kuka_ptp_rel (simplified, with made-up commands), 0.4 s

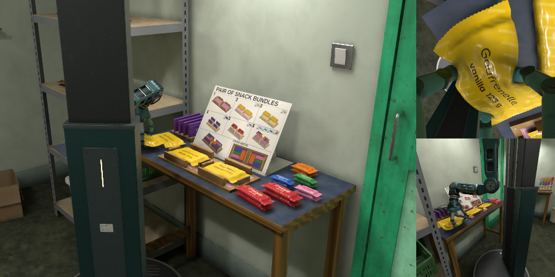R joints 28 -9 104 40 -103 83, 315 -45 48, 0 0 -100, -23 -97 0, 72, tips 0 -49 153, 37 22 153, -36 21 153. Torso joints 777. Base. Camera -1532 -385 730, 94 2 -34, 2 -100 1

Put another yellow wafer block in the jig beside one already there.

PTP_REL {A1 4.14, A2 -5.07, A3 8.22, A4 -6.12, A5 -4.24, A6 -16.10}
GRIP(56.9)
